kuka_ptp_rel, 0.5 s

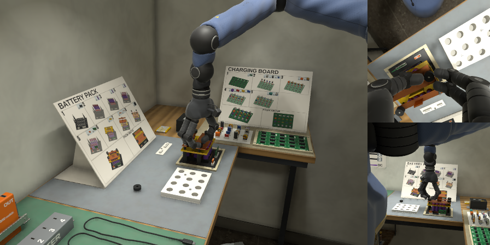R joints 111 46 -122 117 -71 4 102, 675 -293 887, 1 -4 -100, 56 83 -3, 19, tips 0 -22 158, 15 20 160, -15 20 160. Torso joints 665. Base. Camera 459 615 1320, 27 -90 -35, -96 -30 1

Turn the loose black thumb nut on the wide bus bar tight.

PTP_REL {A1 2.33, A2 -1.15, A3 -3.55, A4 0.04, A5 2.66, A6 0.59, A7 -50.69}
GRIP(19.0)
